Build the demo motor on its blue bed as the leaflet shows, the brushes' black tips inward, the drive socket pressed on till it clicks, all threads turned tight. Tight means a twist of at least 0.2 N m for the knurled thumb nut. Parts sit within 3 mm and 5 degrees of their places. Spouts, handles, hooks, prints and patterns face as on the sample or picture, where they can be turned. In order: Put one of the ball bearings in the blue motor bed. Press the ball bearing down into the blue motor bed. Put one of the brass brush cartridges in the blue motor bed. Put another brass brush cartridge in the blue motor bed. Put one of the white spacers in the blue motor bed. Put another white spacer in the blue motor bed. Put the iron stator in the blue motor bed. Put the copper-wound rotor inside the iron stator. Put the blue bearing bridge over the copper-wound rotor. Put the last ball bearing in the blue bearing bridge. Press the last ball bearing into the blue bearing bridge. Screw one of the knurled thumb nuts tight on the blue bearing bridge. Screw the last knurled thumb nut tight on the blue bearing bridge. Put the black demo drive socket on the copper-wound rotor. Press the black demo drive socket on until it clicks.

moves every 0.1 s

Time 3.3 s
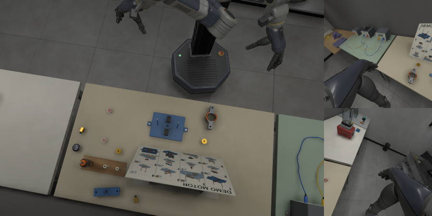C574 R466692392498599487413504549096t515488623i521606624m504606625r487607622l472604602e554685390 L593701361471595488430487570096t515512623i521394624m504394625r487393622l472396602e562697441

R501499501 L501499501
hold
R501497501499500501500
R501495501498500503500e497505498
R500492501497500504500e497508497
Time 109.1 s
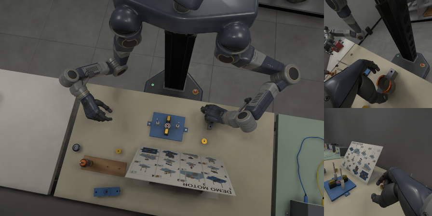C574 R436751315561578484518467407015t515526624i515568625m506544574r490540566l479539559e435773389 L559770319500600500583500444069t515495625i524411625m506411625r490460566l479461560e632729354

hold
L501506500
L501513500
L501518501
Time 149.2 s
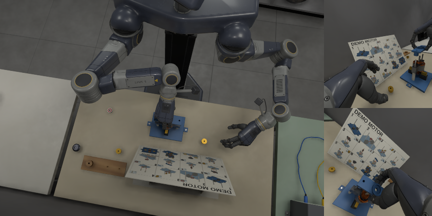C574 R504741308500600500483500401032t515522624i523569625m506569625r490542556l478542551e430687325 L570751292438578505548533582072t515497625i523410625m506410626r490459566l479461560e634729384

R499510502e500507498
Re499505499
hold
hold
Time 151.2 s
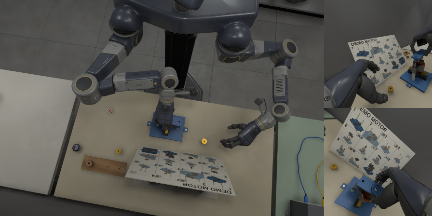C574 R503747308503600502484502401032t516522624i524569626m506569625r490543556l478542550e428692325 L570751292438578505548532582072t515497625i523410625m506410626r490459566l479461560e634729384

R497505499504500499500
R497506500
R498505500501500500500e499501500
R500503501e501499499
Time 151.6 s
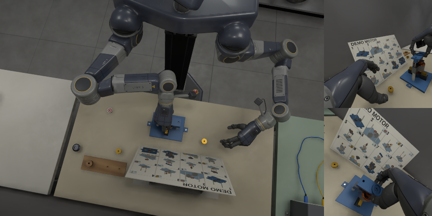C574 R503749308503600506484506401032t516522624i524569626m506569625r490543556l478542550e427694325 L569751292438578505548532582072t515497625i523410625m506410626r490459566l479461560e634729384

R501502501e502499499
R501501501499500500500
R501501501498500500500
R500502503496500500500
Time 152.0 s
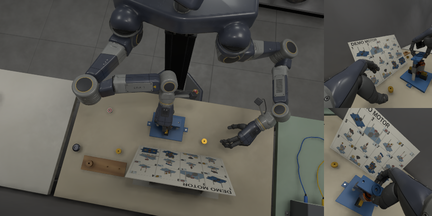C574 R503751308503600505484505401032t515522624i524569626m506569625r490543556l478542550e428693324 L569751292438578505548532582072t515497625i523410625m506410626r490459566l479461560e634729384

R499502504495500500500
hold
R499500502
hold
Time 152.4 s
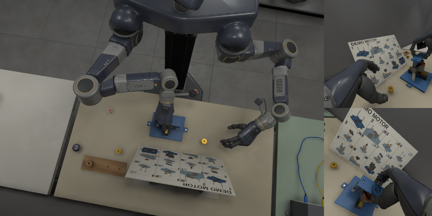C574 R503751308503600500484501401032t515522624i524569626m506569625r490543556l478542550e429694324 L570751292438578505548532582072t515497625i523410625m506410626r490459566l479461560e634729384

hold
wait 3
R498500502
hold
hold
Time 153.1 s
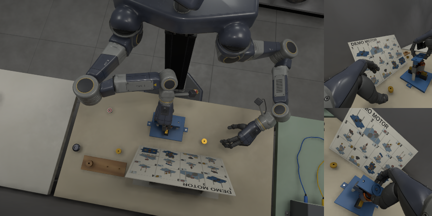C574 R503752308503600500484501401032t515522624i524569626m506569625r490543556l478542550e429694324 L570751292438578505548532582072t515497625i523410625m506410626r490459566l479461560e634729384

hold
R499503501500500501500
R500507501
R500508501
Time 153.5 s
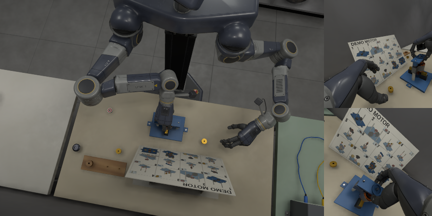C574 R503753308502600500484501401032t515522624i524569626m506569625r490543556l478542550e429695324 L570751292438578505548532582072t515497625i523410625m506410626r490459566l479461560e634729384

R500508501
R499506502
R499505502
hold
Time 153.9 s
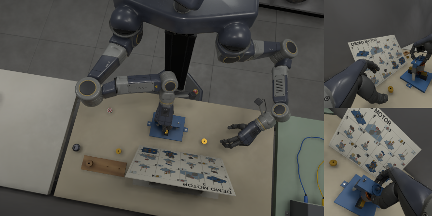C574 R503756308502600500484500401032t515522624i524569626m506569625r490543556l478542550e429696324 L570751292438578505548532582072t515497625i523410625m506410626r490459566l479461560e634729384

hold
R499501501
hold
R499499501
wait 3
Rt502525493i499488496m500488496
Rt501510498i499495499m500495499
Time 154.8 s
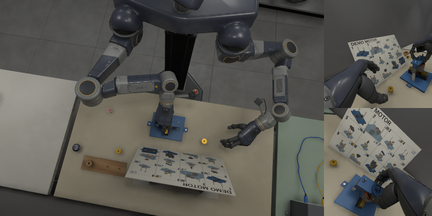C574 R503756308502600500484501401032t515522624i524569626m506569625r490543556l478542550e429696324 L570751292438578505548532582072t515497625i523410625m506410626r490459566l479461560e634729384

Rt500499500i500501500m500501500
Rt500498500i500502500m500502500
Rt500498500i500503500m500503500
Rt500497500i500504500m500504500
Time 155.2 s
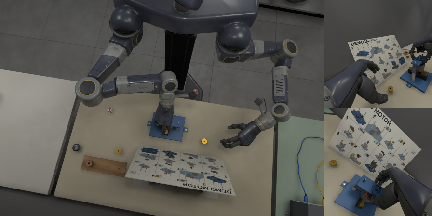C574 R503756308502600500484501401037t515519624i524571626m506571626r490543556l478542550e429696324 L570751292438578505548532582072t515497625i523410625m506410626r490459566l479461560e634729384

Rt500493500i500509500m500508500r500498504l500499503
Rt500495500i500507500r500499503
Rr500498507l501498506
Rl501499503
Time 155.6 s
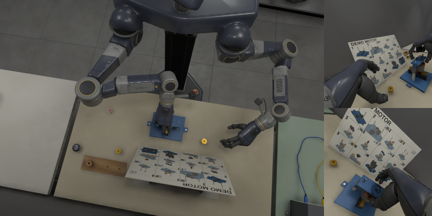C574 R503756308502600500484501401051t515514624i524580626m506579626r490541560l478540554e429696324 L570751292438578505548532582072t515497625i523410625m506410626r490459566l479461560e634729384

Rr500500504l501498503
Rr500500502l501499503
Rt500501500r500500502
hold
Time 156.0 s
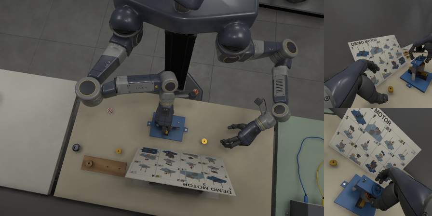C574 R503756308502600500484501401051t515514624i524580626m506580626r490541565l479539559e429696324 L570751292438578505548532582072t515497625i523410625m506410626r490459566l479461560e634729384

Rr500499501l500500501
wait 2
R500492502t500505500i500495500m500495500
R499483502499499500500
R498474501499497501500t500501500i500498500m500498500
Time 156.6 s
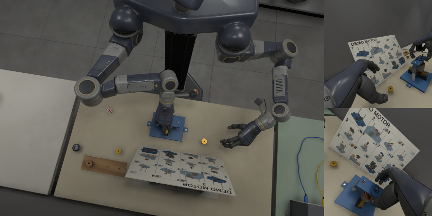C574 R503754308502600500484501401046t515517624i524577626m506577626r490540566l479539559e429695324 L570751292438578505548532582072t515497625i523410625m506410626r490459566l479461560e634729384

R496469502500495500500t500507499i499496499m500496499e490485507
R487469505500489500500t500502500i500498500m500498500e474486516
R475474508500483500500t500508499i499495499m500495499l500501499e456491529
R462488511500481500500t500498500i500501500m500501500l500501500
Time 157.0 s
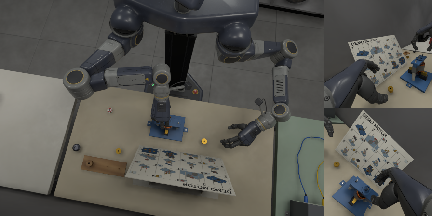C574 R498740310501600500500500400036t515522624i524573625m506573625r490540566l479539559e418689331 L570751292438578505548533582072t515497625i523410625m506410626r490459566l479461560e634729384

R453502514500481500500i500501500m500501500l500500501
R450514515501482500500
R450520515500484500500e449533579
R451523515500485500500e460530589
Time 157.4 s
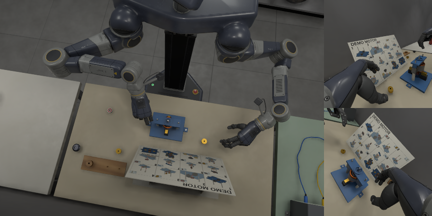C574 R477745316501600501527500404039t515520624i524574625m506573625r490540566l479539560e393701360 L569751292438578505548532582072t515497625i523410625m506410626r490459566l479461560e634729384

R452523515500485500500e475529592
R452524515500485500500e489526590
R451524514499485501500
R451525514499485501500
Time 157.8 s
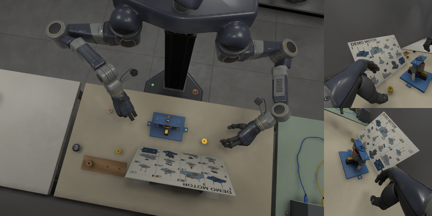C574 R459754321502600501545500411039t515520624i524574625m506573625r490540566l479539560e387712399 L569751292438578505548533582072t515497625i523410625m506410626r490459566l479461560e634729384

R451525514500485501500
R452527514500485501500
R454529514500484501500
R460533513500484501500
